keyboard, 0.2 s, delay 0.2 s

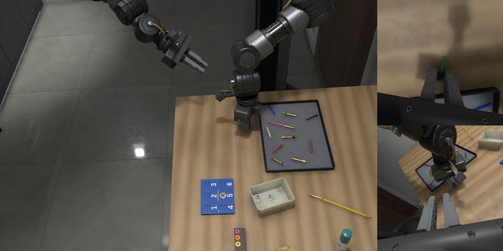R -49 900 1019, 76 57 -30, -46 15 -88, 13. L 85 1090 927, 0 100 0, 40 0 92, 14. Camera 1106, -8 75 65, 99 10 0

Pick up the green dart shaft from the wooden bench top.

L> f1 w1
